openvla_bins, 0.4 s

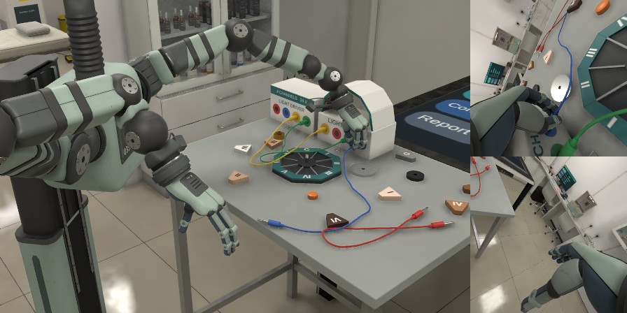R -46 133 894, 3 89 45, 88 19 -44, 81, tips 13 -10 103, 18 89 104, 3 90 105, -11 90 102. L 345 -35 1535, 17 81 57, -57 -39 72, 6, tips 15 -29 105, 21 -47 106, 7 -50 106, -9 -36 47. Base. Camera 718, -3 -89 -45

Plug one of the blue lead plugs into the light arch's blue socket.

128 128 128 128 128 128 255 128 128 128 128 128 128 128 128 128 128 128 128 133 127 131 135 132 120 0 128 128 128 128 128 128 128 128 128 128 128 128 128 128 128
